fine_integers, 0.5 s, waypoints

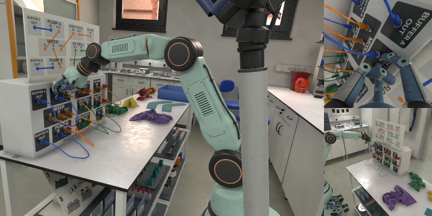R 679 -75 255, 73 2 -69, 69 1 73, 27, tips 0 28 103, 15 9 147, -15 10 147. Base. Camera 25 657 455, 26 -93 -25, -95 -29 8
67888,-7459,25499,17325,17571,7644,2676,0,2802,10281,1527,926,14715,-1497,1045,14686,0,0,0

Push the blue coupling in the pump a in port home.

65700,-7610,27944,19306,13322,9301,2501,0,-1682,14329,2158,1160,14617,-2097,1245,14686,-9,34,-1
